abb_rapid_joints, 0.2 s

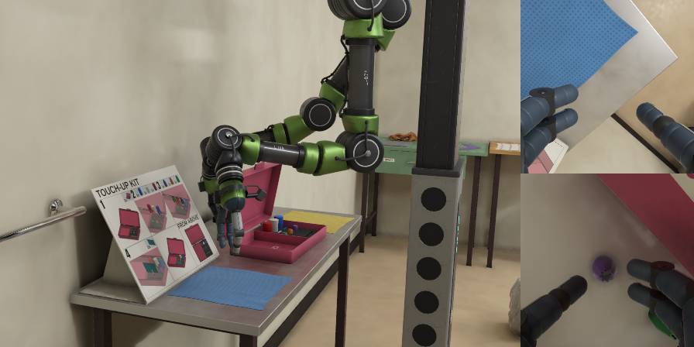R joints -26 27 49 -37 -76 -106, 558 -59 923, -22 -8 -97, -72 69 11, 34, tips 0 -26 145, 12 25 147, -12 25 146. L joints 35 -9 108 -40 -100 -92, 301 460 1003, 0 -1 -100, -64 77 -1, 50, tips 0 34 145, 12 -33 147, -12 -33 147. Torso joints 844. Base. Camera -248 1765 1418, 34 -92 -17, -94 -35 2
T_ROB_R: MoveAbsJ [-25.6,27.1,48.6,-36.8,-75.8,-106.0], vmax, fine, tool0;
T_ROB_R: g_MoveTo 33.6;
T_ROB_R: Set_thumb [0.0,-25.9,145.0];
T_ROB_R: Set_index [11.5,24.9,146.6];
T_ROB_R: Set_middle [-11.5,24.8,146.5];
T_ROB_L: MoveAbsJ [35.1,-9.0,108.2,-40.2,-100.4,-92.4], vmax, fine, tool0;
T_ROB_L: g_MoveTo 49.6;
T_ROB_L: Set_thumb [0.0,34.0,145.3];
T_ROB_L: Set_index [11.5,-32.8,146.7];
T_ROB_L: Set_middle [-11.5,-32.7,146.7];
Set_torso [844.3];
Set_base [0.0,0.0,0.0];

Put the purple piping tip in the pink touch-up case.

T_ROB_R: MoveAbsJ [-25.6,27.1,48.4,-36.8,-75.7,-105.9], vmax, fine, tool0;
T_ROB_R: g_MoveTo 38.2;
T_ROB_R: Set_thumb [0.0,-29.9,145.0];
T_ROB_R: Set_index [11.5,28.9,146.6];
T_ROB_R: Set_middle [-11.5,28.8,146.5];
T_ROB_L: MoveAbsJ [35.1,-8.9,108.2,-40.2,-100.4,-92.4], vmax, fine, tool0;
T_ROB_L: g_MoveTo 50.0;
T_ROB_L: Set_thumb [0.0,34.5,145.2];
T_ROB_L: Set_index [11.5,-32.6,146.6];
T_ROB_L: Set_middle [-11.5,-32.7,146.6];
Set_base [0.0,-0.1,0.0];
